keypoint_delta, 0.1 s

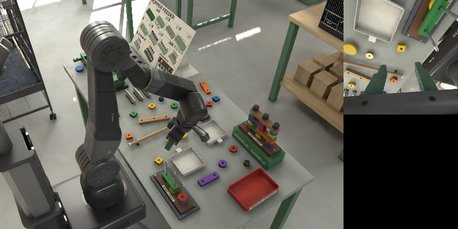R 13 980 826, -30 94 16, -49 -1 -87, 50. Base. Camera 1143, 1 71 70, 100 -1 0

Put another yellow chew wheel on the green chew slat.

R487510555491500498504501492 B500500500
